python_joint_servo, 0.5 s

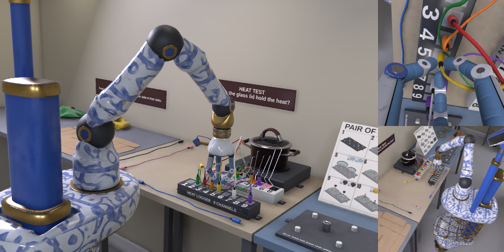R joints 84 35 52 116 -38 47 16, 356 -275 85, -1 0 -100, 90 -44 0, 12, tips 0 -14 146, 11 6 147, -13 6 145. Torso joints 562. Base. Camera -822 -814 590, 84 48 -24, 50 -87 4
arm.servo_j([1.471, 0.603, 0.903, 2.033, -0.661, 0.826, 0.283])
arm.gripper.move(0.012)
arm.move_thumb(0.000, -0.014, 0.146)
arm.move_index(0.011, 0.006, 0.147)
arm.move_middle(-0.013, 0.006, 0.145)
torso.move(0.562)
base.move(0.000, 0.000, 0.000)

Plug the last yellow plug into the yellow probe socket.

arm.servo_j([1.554, 0.468, 1.069, 1.916, -0.482, 1.048, 0.181])
arm.move_index(0.012, 0.007, 0.147)
arm.move_middle(-0.013, 0.007, 0.147)
